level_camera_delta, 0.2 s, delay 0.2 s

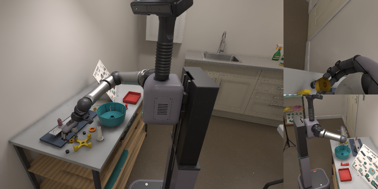R -349 606 605, 2 100 -3, -82 0 -57, 18, tips 13 24 104, 20 56 105, 5 53 105, -8 36 47. Base. Camera 688, 2 47 88, 100 -3 0

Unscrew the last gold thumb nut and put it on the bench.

R552555468496475498485t501512497i499493498m500495498r500499500 B500500500
